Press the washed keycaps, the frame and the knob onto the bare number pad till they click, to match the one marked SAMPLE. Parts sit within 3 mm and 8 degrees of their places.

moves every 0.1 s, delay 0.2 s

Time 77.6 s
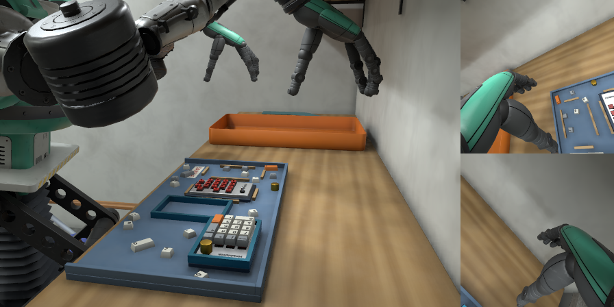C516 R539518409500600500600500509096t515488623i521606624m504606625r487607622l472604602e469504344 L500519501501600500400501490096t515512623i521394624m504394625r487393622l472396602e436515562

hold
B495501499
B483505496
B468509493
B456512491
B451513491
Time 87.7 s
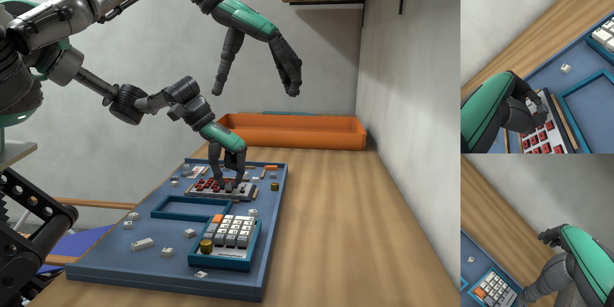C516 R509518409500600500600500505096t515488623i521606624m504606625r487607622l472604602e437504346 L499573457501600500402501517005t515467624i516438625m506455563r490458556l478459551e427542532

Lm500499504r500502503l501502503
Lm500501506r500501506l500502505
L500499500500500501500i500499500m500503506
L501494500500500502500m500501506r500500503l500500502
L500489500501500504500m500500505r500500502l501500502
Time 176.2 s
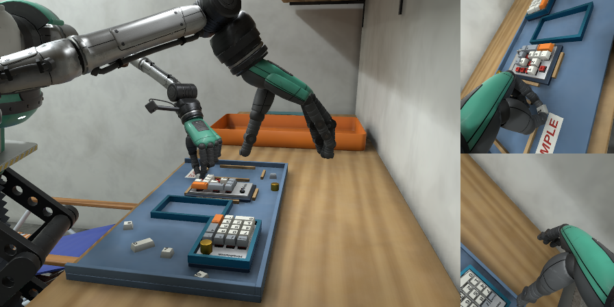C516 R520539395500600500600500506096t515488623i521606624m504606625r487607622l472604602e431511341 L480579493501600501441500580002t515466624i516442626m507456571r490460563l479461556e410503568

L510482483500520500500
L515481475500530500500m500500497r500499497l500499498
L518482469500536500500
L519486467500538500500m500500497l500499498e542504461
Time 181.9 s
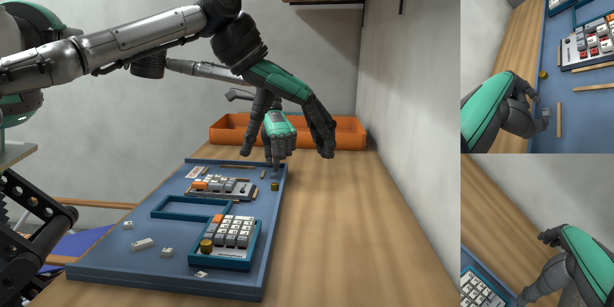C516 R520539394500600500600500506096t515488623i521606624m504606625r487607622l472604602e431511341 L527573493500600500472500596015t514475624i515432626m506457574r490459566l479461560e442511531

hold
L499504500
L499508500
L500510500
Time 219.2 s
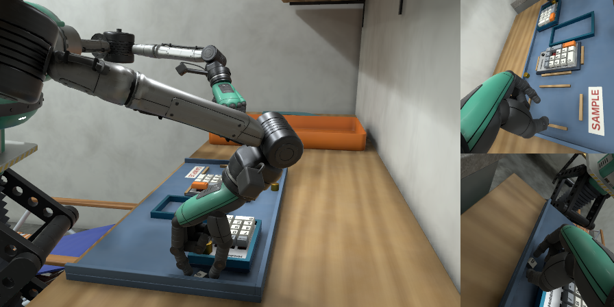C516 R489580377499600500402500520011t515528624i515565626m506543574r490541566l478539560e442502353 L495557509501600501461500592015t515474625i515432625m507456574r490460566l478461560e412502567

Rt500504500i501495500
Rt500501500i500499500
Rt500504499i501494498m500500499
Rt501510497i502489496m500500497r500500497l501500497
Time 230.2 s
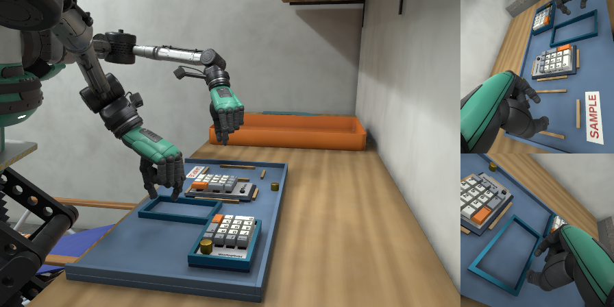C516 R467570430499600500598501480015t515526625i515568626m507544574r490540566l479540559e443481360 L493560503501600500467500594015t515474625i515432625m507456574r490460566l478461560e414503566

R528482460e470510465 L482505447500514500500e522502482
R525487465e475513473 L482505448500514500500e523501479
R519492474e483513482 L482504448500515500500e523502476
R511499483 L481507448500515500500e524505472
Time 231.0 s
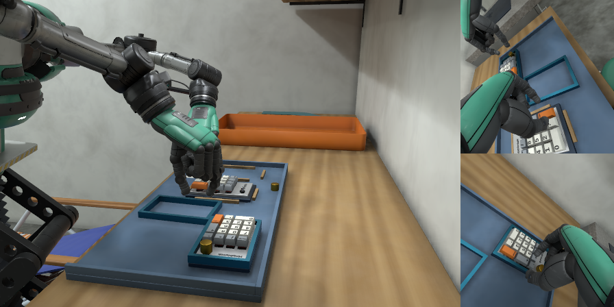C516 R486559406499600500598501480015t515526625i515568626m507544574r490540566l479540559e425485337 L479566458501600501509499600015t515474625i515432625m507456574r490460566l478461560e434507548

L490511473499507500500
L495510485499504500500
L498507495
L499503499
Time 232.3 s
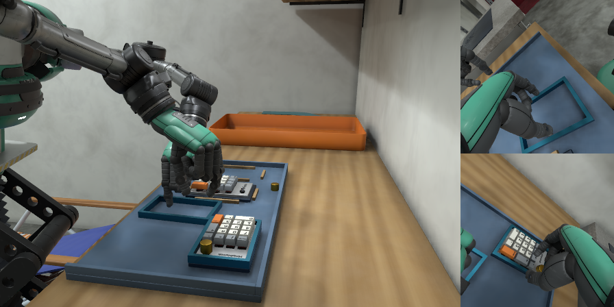C516 R486559406499600500598501480015t515526625i515568626m507544574r490540566l479540559e425485337 L473572440501600501526499597053t515495626i518409627m505444609r490460566l478461560e441512534

Lm502489498
hold
hold
L500508500m500499500
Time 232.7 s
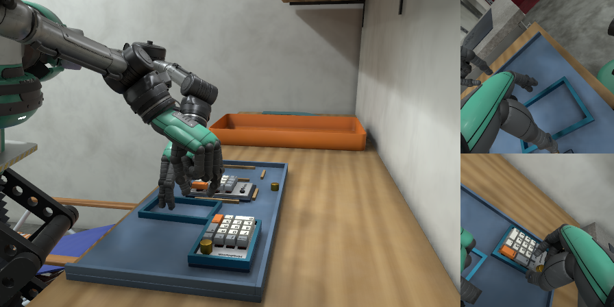C516 R486559406499600500598501480015t515526625i515568626m507544574r490540566l479540559e425485337 L473572440501600501526499597096t515512623i524394624m506396626r490460566l478461560e441512534

L500515500
L499516501
L499511501
L500507500
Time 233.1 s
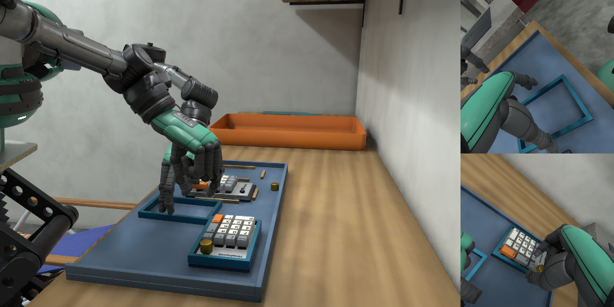C516 R486559406499600500598501480015t515526625i515568626m507544574r490540566l479540559e425485337 L473575440501600501526499597096t515512623i524394624m506393625r490460566l478461560e441513533

L500504500
hold
hold
Lt500497501i500503501m500504500
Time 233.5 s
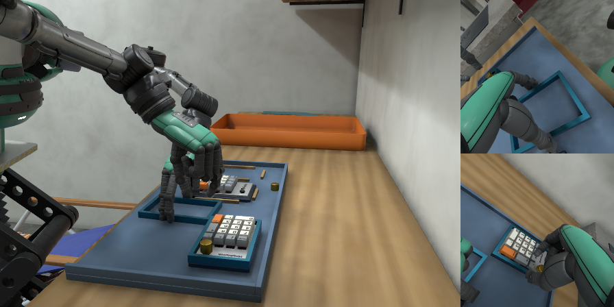C516 R486559406499600500598501480015t515526625i515568626m507544574r490540566l479540559e425485337 L473579440501600501526499597096t515512623i524394624m506393625r490460566l478461560e441515533

Lt500492501i500508501m500509500
Lt500489501i500507501m500512500
Lt500496500i500501500m500506500
Lt500492502i500502501m500502501l500500499
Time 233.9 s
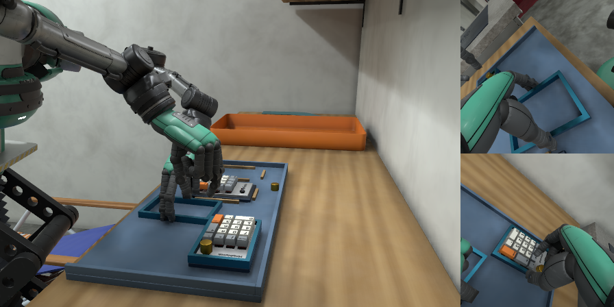C516 R486559406499600500598501480015t515526625i515568626m507544574r490540566l479540559e425485337 L473579440501600501526499597094t515508624i524399625m506399625r490460566l478461560e441515533

Lt500482503i499509502m500508501r500499498l500500498
Lt500469503i499516503m500514501r500500497l501500497
Lt501468502i499516503m500516500r500500497
Lt501468501i499517502m500517499r500500497l501499497
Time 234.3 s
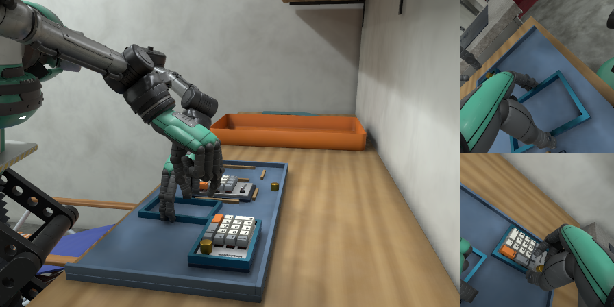C516 R486559406499600500598501480015t515526625i515568626m507544574r490540566l479540559e425485337 L473579440501600501526499597091t515506624i524399625m506400625r490460565l478461558e441515533

Lr500500497
Lm500516500r500500497l500500498
Li499515502r500500497l500500498
hold
Lr500499497l500499498
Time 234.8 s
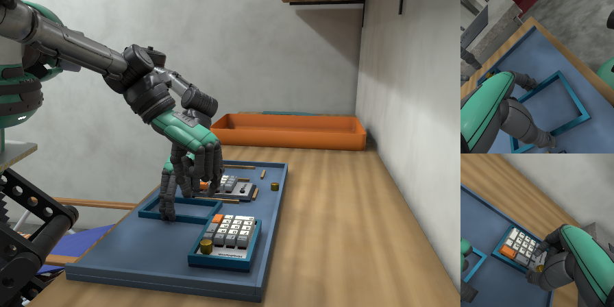C516 R486559406499600500598501480015t515526625i515568626m507544574r490540566l479540559e425485337 L473579440501600501526499597090t515506624i524401625m506401625r490460561l479460555e441515533

L500495499e501494500
L500489500
L502481502r500499499l500499498
L506476507
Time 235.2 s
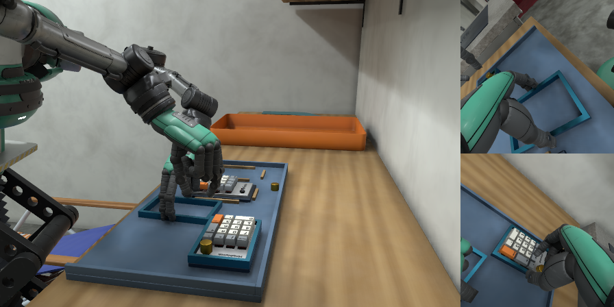C516 R486559406499600500598501480015t515526625i515568626m507544574r490540566l479540559e425485337 L473578440501600501526499597090t515506624i524400625m506400625r490459557l478459552e441514533

L515478518500499500500
L523483529500498500500r500499499
L529490536500497500500e495496513
L531495538500497500500e495496511
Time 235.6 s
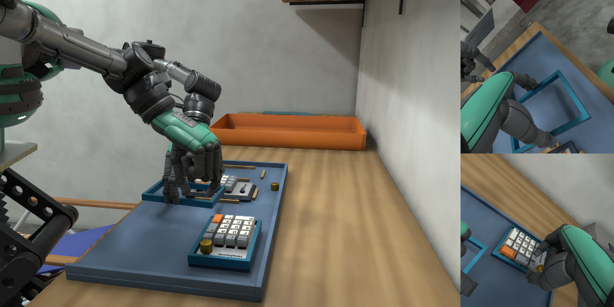C516 R486559406499600500598501480015t515526625i515568626m507544574r490540566l479540559e425485337 L476570444501600501525499597090t515506624i524400625m506400625r490458556l478458551e440511536

L529500535500497500500e496499508
L525502530
L516504520501499500500
L510504512501499500500
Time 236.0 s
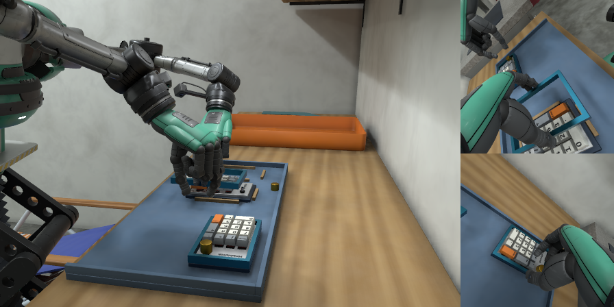C516 R486559406499600500598501480015t515526625i515568626m507544574r490540566l479540559e425485337 L488567459501600500521500598090t515506624i524400625m506400625r490458556l478458550e438509541

L504503505
hold
hold
L500499500
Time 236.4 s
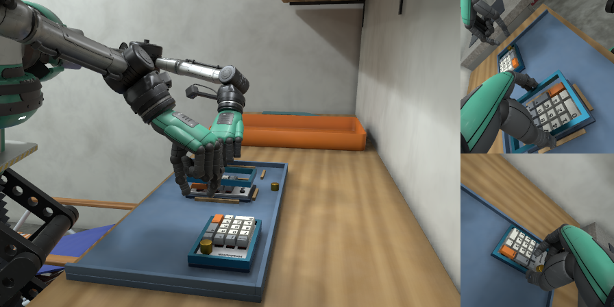C516 R486559406499600500598501480015t515526625i515568626m507544574r490540566l479540559e425485337 L493569465500600500520500598090t515506624i524400625m506400625r490458556l478458550e437511541

L500500500
L500501501
L500504501
L500507501
L499510500
L499510500
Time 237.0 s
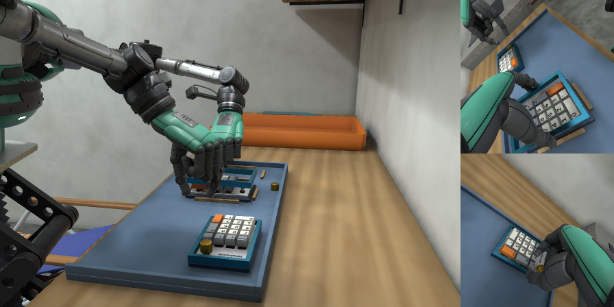C516 R486559406499600500598501480015t515526625i515568626m507544574r490540566l479540559e425485337 L493570466501600501520499598090t515506624i524400625m506400625r490458556l478458550e437511541

L499510500
L500508500
L500506499
Lt502475499i500513501m500513499r499499500
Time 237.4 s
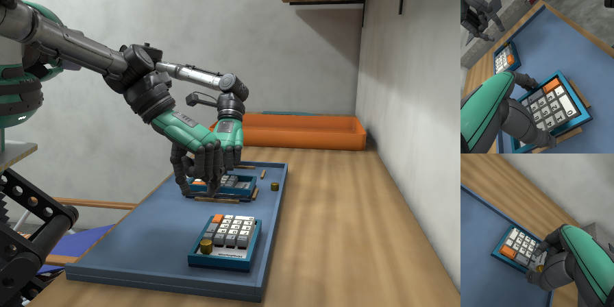C516 R486559406499600500598501480015t515526625i515568626m507544574r490540566l479540559e425485337 L493574466501600501520499598090t515506624i524400625m506400625r490458556l478458550e437513540

L499508502
hold
hold
L499506502t502480500i499509501m499509500
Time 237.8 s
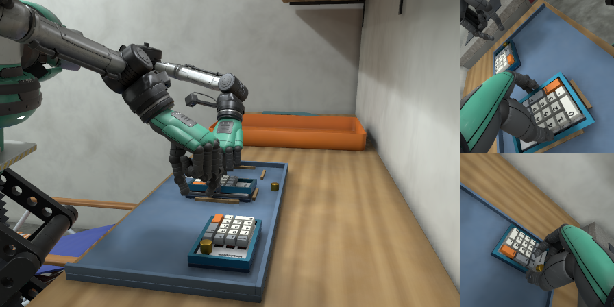C516 R485559406499600500598501480015t515526625i515568626m507544574r490540566l479540559e425485337 L493574465502600501520498598074t514496626i524406627m507407625r490457556l478458550e438513540

L499503502t501493500i500503500m500503500
L500501502t500501500i500499500m500499500
L500499502i500499500m500499500
L501499502t500502500i500498500m500498500
L501499502t500503500m500498500
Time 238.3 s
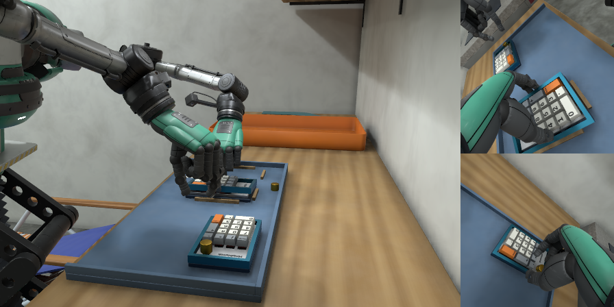C516 R486559406499600500598501480015t515526625i515568626m507544574r490540566l479540559e425485337 L493574465501600501520498598076t514497625i524405626m507405625r490457556l478458550e438513540

L502499502t500508499i500495499m500494500r500501501l500501501
L502499503t501514498i500492499m500489500r500500503l501503503
Li500493499m500490500r500502506l500501504
Lm500496500r500501503l501501503
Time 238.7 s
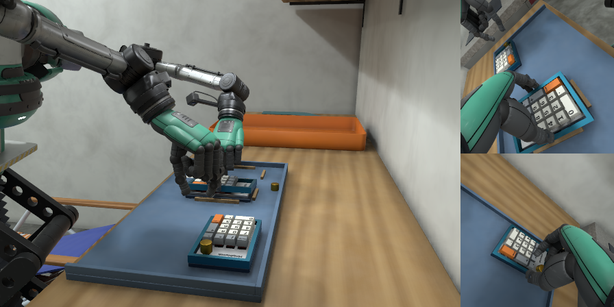C516 R486559406499600500598501480015t515526625i515568626m507544574r490540566l479540559e425485337 L494573466501600501520499598084t514500625i524401626m507401625r490457556l478458551e437513540

Lr501503504l501500505
Lr501502504
Ll500500504
Lr500500502
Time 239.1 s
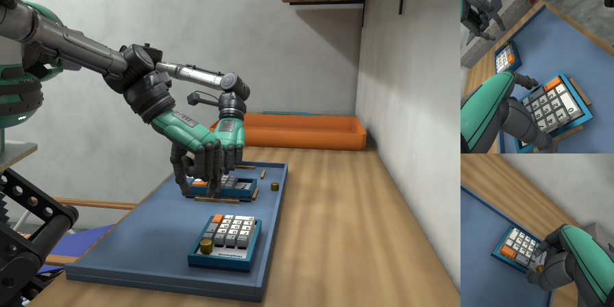C516 R486559406499600500598501480015t515526625i515568626m507544574r490540566l479540559e425485337 L494573466501600501520499598096t515511623i524396625m507393625r490459561l479461555e437513540

L500500500r499499501
Lr499499501
hold
Lr500500501
Li500498499
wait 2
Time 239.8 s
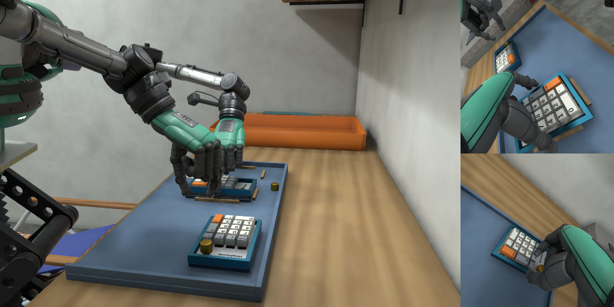C516 R486559406499600500598501480015t515526625i515568626m507544574r490540566l479540559e425485337 L494573466501600501520499598096t515512623i524396625m507393625r490460566l478461559e437513540

L501502500
L502505500
L502507500e501500498
L501508499i500495499
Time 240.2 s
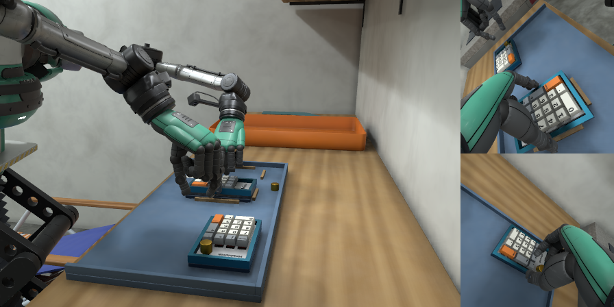C516 R486559406499600500598501480015t515526625i515568626m507544574r490540566l479540559e425485337 L494574466501600501520499598096t515512623i523398626m507393625r490460566l478461559e437513540

L500506498i500495498
L499502497
Li500499500
Li500501501
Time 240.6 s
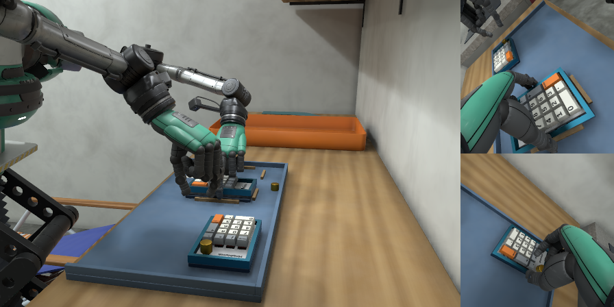C516 R486559406499600500598501480015t515526625i515568626m507544574r490540566l479540559e425485337 L495577466501600501520499598096t515512623i524394624m507393625r490460566l478461559e438514539

L500500499t500493502i500509502m500503500
Lt500490502i500511502m500509500
Lt500496501i500507501m500512500
Lt501490503i500499500m499500500
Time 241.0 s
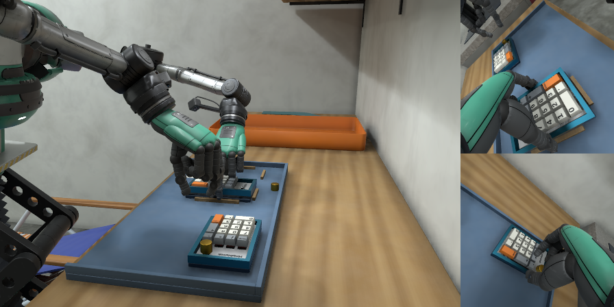C516 R486559406499600500598501480015t515526625i515568626m507544574r490540566l479540559e425485337 L495576465501600500520499598096t515511623i524398625m507395625r490460566l478461559e438514539

Lt501487503i500499500m500497500r500499498l501500499
Lt501486503l501500498
Lt500491502i500503501r500500497
Lt500492502i499506502m500501501r500500498l500500498
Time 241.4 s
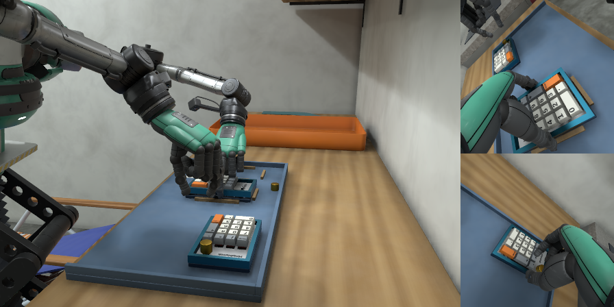C516 R486559406499600500598501480015t515526625i515568626m507544574r490540566l479540559e425485337 L495576465501600501520499598095t515508624i524397625m506398626r490460565l479460559e438514539

Lt500491502i499507502m500502501r500500498
Lt500488502i500507502m500503500r500499498l500500498
Lt501486502i500507502m500504500
Lt501484502i500508502
L500501499501500499500t501484502i499509502m500504500
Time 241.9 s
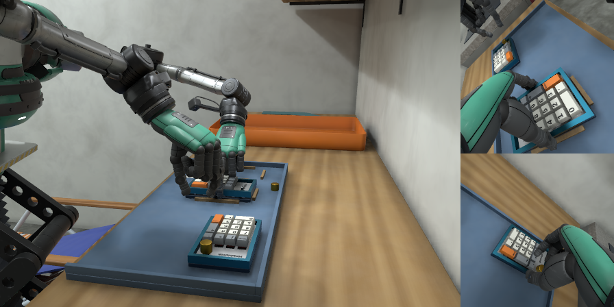C516 R486559406499600500598501480015t515526625i515568626m507544574r490540566l479540559e425485337 L495576465501600501520499598094t515508624i523397625m506399626r490459562l479460556e438514539

L500501499503500499500t500483502m500505500
L500502499t500482502i499509502
L500504499t500480503i500509502m500506501r500500499
L499507500t500479503i500509502m500507501
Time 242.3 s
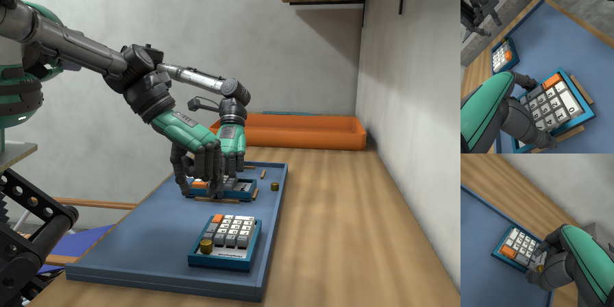C516 R486559406499600500598501480015t515526625i515568626m507544574r490540566l479540559e425485337 L495577465502600503520497598093t515507624i523399626m507399625r490459561l479460555e439513538

L499511500t500477503i500510502l500499499
L499514500
L500517500t501473502m499508501
L500519501t501471503i499510503
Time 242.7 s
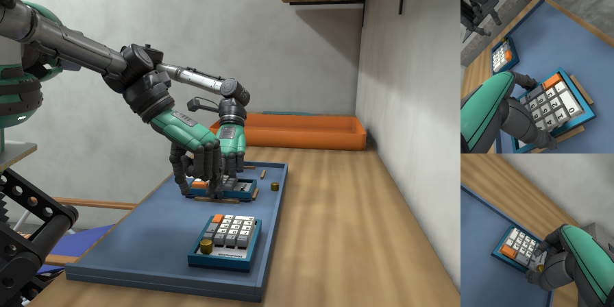C516 R485559406499600500598501480015t515526625i515568626m507544574r490540566l479540559e425485337 L495577465502600502519497598093t515508624i524400626m507400625r490459561l479460555e438514538

L499520501
L499520500t501469502i499511502m499510502r500499499
hold
Lt501466502i499513502m499511502l501500499
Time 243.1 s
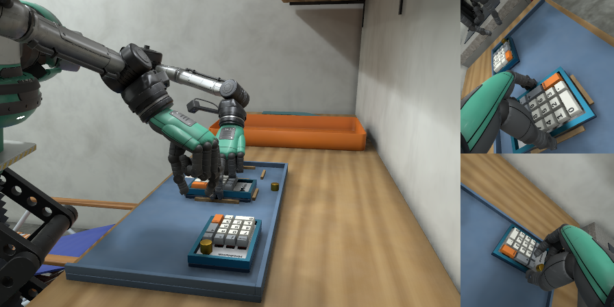C516 R485559406499600500598500480015t515526625i515568626m507544574r490540566l479540559e425485337 L495577465503600501520499598093t515508624i524400626m507400624r490458560l478459554e438515538

hold
Lt501464502i499513503m499512502r500500499l500500499
L499522501t501462502i499514503
L499523501
L499524501t501460501i499516503m499514502
Lt502458501i499517503r499500499
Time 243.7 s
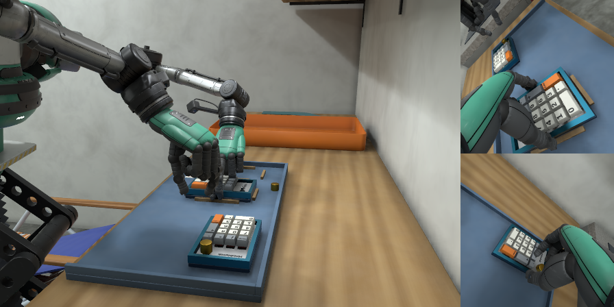C516 R485559406500600500598500480015t515526625i515568626m507544574r490540566l479540559e425485337 L495577465503600500520499598093t515508624i524399626m507400624r490458559l478459553e438515538

hold
Lt502456500i499518503m499515502r500499499l500499499
L500522500t502454500m499516502
L500515500t502453500i499519503m499517502r500499499
L500508500t501464502i499515503m499513502
L500505500t500488502i500505501m500504500
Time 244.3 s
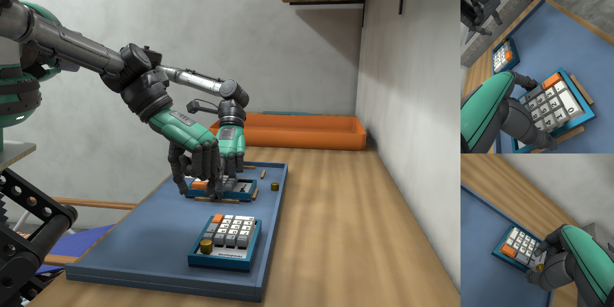C516 R485559406500600500598500480015t515526625i515568626m507544574r490540566l479540559e425485337 L495577465503600500519499598093t515508624i524400626m507400624r490458558l478459553e438515538

L499503500t500501500i499500500m500499500r500501500
L499502500t500501500i499500500m500498500e502495498
L500501501t500501500i500499500m500496500
L500500501t500501500m501495500
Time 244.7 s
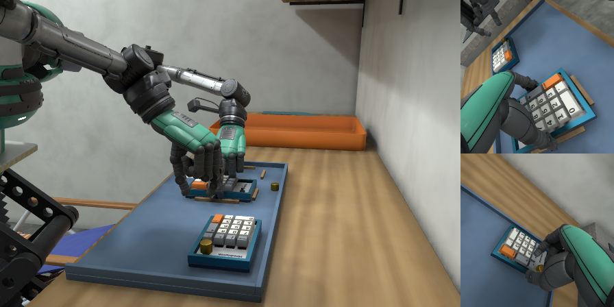C516 R486559406499600500598501480015t515526625i515568626m507544574r490540566l479540559e425485337 L495577465502600502520498598095t515510623i524399626m507401624r490457557l478458552e438515538

L500499500t500503499i500499500m500492500r500500502l500501501
L500497500t500502499i500498499r500501504l500500503
L500495500t500501500i500497499m499497501l501502505
L500490501t500499500m500500501l500500503
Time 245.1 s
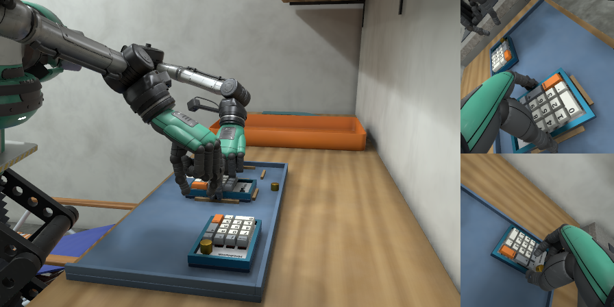C516 R486559406499600500598501480015t515526625i515568626m507544574r490540566l479540559e425485337 L495577465502600503520497598096t515512623i524397625m507396624r490458558l478459552e439513538

L500486501m500501501r500500502l500500502
L500483500r500500502l500500502
L500482499r500500502
L500488500r500500502
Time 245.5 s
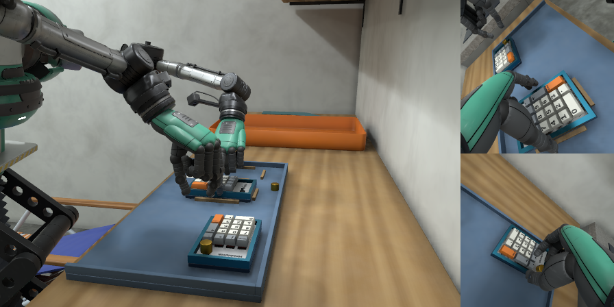C516 R486559406499600500598501480015t515526625i515568626m507544574r490540566l479540559e425485337 L495573465502600504520496598096t515512623i524395624m507393625r490459562l478460557e439512539

Lr500500502
Ll501501501
Lr500500501
Lr500501501
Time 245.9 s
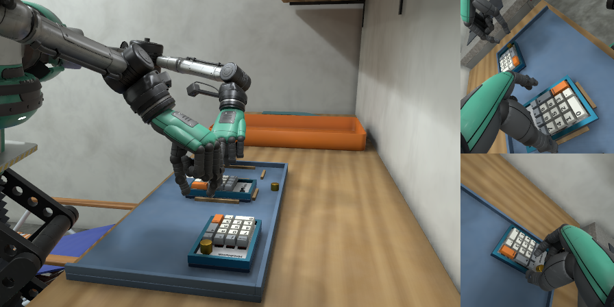C516 R486559406499600500598501480015t515526625i515568626m507544574r490540566l479540559e425485337 L495568465502600504520496598096t515512623i524394624m507393625r490459565l478460559e439510539

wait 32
Li499500500m499503500
Li497500500m498520498
Li494500500m498548483
Li493500499m500556459
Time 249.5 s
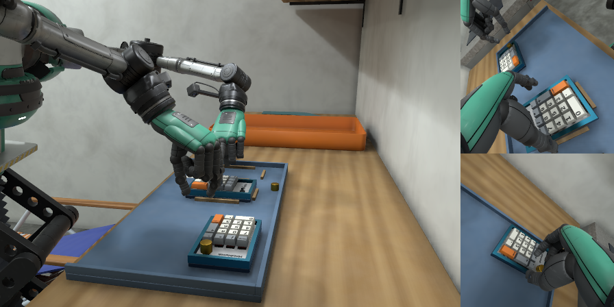C516 R486559406499600500598501480015t515526625i515568626m507544574r490540566l479540559e425485337 L495568465502600504520496598096t515512623i523394624m506396625r490460566l479461559e439510539

Lm502539454
Lm502514468
Li499500500
hold
